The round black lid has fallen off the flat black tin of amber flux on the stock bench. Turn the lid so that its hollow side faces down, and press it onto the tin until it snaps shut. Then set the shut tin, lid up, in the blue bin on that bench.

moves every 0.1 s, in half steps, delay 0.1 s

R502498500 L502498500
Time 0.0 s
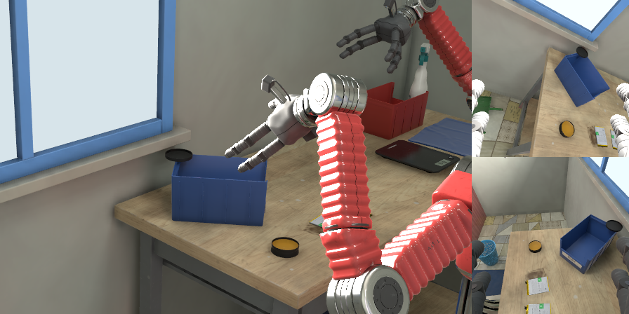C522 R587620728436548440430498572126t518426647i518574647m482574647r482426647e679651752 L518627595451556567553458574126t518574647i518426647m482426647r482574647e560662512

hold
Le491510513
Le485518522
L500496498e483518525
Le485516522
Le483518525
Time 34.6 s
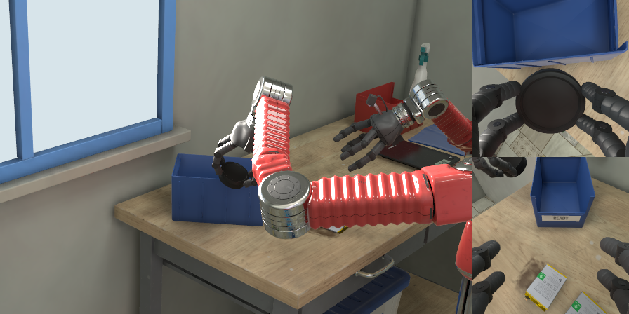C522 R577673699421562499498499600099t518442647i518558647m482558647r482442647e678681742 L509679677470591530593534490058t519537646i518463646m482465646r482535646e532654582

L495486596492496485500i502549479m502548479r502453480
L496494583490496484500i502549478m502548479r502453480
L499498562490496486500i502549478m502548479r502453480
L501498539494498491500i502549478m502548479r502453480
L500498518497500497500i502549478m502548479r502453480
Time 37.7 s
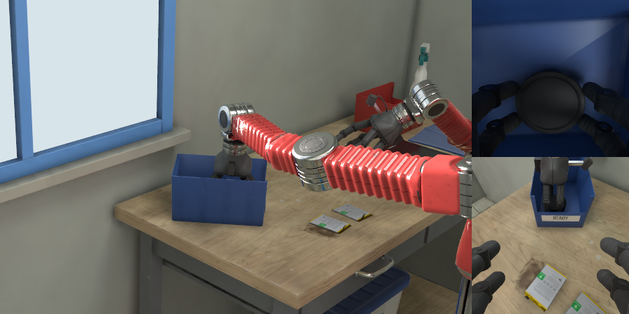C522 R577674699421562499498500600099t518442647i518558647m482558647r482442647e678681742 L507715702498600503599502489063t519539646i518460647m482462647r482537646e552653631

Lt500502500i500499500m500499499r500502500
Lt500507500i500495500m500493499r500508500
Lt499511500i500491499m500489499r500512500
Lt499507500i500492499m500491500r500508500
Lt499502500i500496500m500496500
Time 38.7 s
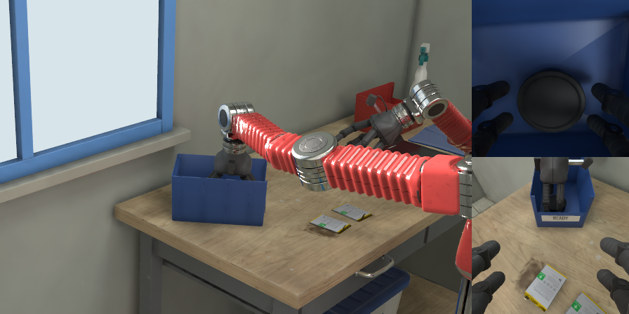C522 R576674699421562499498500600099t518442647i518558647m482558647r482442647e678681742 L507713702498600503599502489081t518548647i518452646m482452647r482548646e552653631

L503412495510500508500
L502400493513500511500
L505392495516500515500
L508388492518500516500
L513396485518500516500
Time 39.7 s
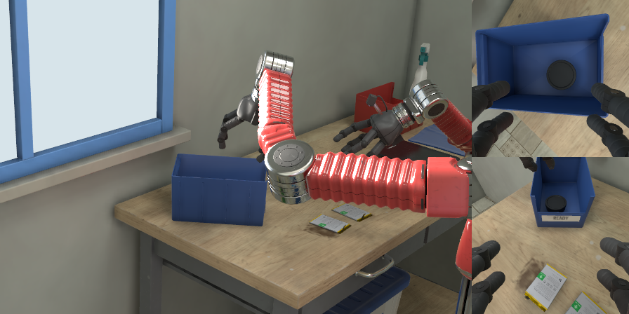C522 R577673699421562499498500600099t518442647i518558647m482558647r482442647e678681741 L514672694474592529596529494080t518548647i518452646m482453647r482548646e536648603

L507494494
hold
hold
hold
hold
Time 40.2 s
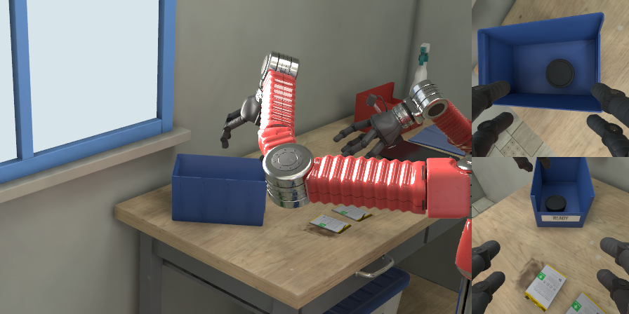C522 R577674699421562499498499600099t518442647i518558647m482558647r482442647e678681741 L515671693473591531595530494080t518548647i518452646m482453647r482548646e535649600

hold
hold
hold
hold
hold
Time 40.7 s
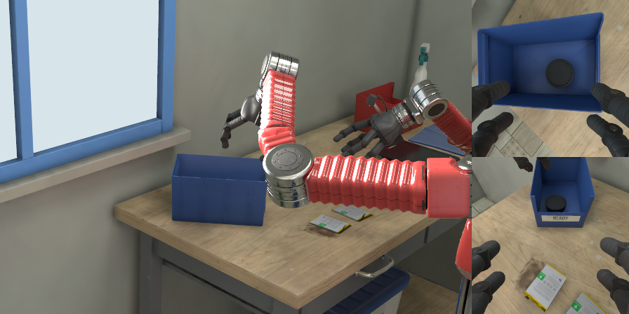C522 R577674699421562499498499600099t518442647i518558647m482558647r482442647e678681741 L515671693474591531595529494080t518548647i518452646m482453647r482548646e535649600

done
